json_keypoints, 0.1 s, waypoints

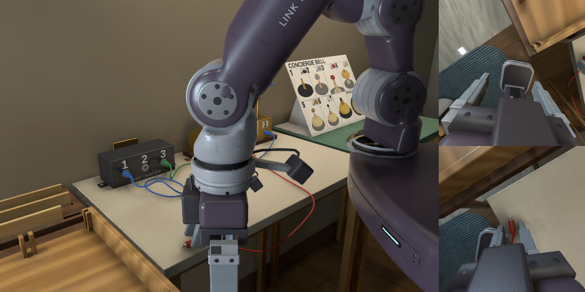R 450 -126 24, 29 12 -95, 38 -92 0, 31. L 394 122 137, 0 0 -100, 0 -100 0, 94. Base. Camera 395 483 434, 1 -94 -34, -100 -1 -1
{"right": {"points": [415.8, -140.3, 137.6, 440.5, -102.2, 23.6, 460.0, -149.8, 23.5]}, "left": {"points": [394.6, 121.8, 257.2, 394.3, 64.8, 137.1, 394.3, 178.8, 137.2]}, "base": [0.0, 0.0, 0.000]}

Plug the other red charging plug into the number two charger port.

{"right": {"points": [415.3, -141.8, 130.5, 439.9, -102.3, 16.8, 459.9, -150.5, 16.4]}, "left": {"points": [393.9, 121.9, 257.7, 393.7, 64.6, 137.8, 393.8, 178.6, 137.6]}, "base": [0.0, -0.4, 0.000]}
